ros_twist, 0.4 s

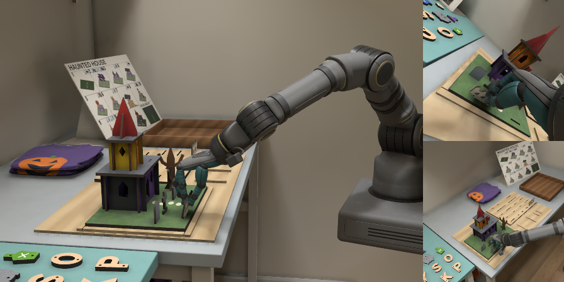R 420 478 51, 17 7 -98, 98 10 18, 1, tips 12 31 105, 17 43 106, 3 46 105. Base. Camera -58 1367 415, 42 -88 -23, -90 -43 -1

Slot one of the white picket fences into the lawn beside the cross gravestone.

twist: {linear: {x: 0.002, y: 0.000, z: -0.003}, angular: {x: 0.00, y: 0.00, z: 0.00}}
gripper: {position: 0.000}
thumb: {thumb_x: 0.000, thumb_y: 0.000, thumb_z: 0.000}
index: {index_x: 0.000, index_y: 0.000, index_z: 0.000}
middle: {middle_x: 0.000, middle_y: 0.000, middle_z: 0.000}
cmd_vel: {linear: {x: 0.000, y: 0.000}, angular: {z: 0.000}}
